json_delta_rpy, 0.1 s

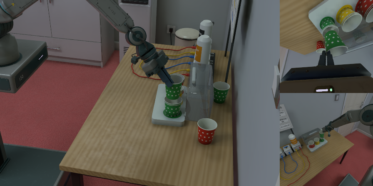R 789 -61 189, 63 -10 -77, 33 93 14, 4. Base. Camera 857 -1207 856, -13 84 -53, 99 17 2

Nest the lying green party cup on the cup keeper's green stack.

{"arm": {"position": {"x": 1.6, "y": 0.1, "z": -9.6}, "grip": 0.00}}
